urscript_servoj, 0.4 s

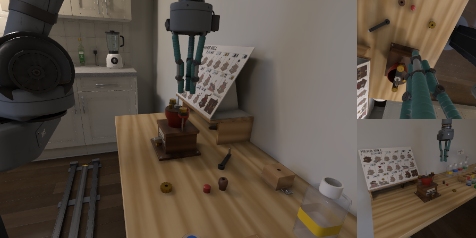R joints 37 -56 13 96 -24 84 25, 499 19 267, 1 1 -100, -49 -87 -1, 21. Torso joints 775. Base. Camera 304 -483 381, 31 88 -36, 95 -31 4
servoj([0.6379, -0.9802, 0.2271, 1.6759, -0.4168, 1.4594, 0.4347])
rq_move(214)
set_torso([0.775])
set_base([0.000, 0.000, 0.0000])

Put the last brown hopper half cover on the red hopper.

servoj([0.4992, -1.1159, 0.1875, 1.7793, -0.5312, 1.1673, 0.9486])
rq_move(255)
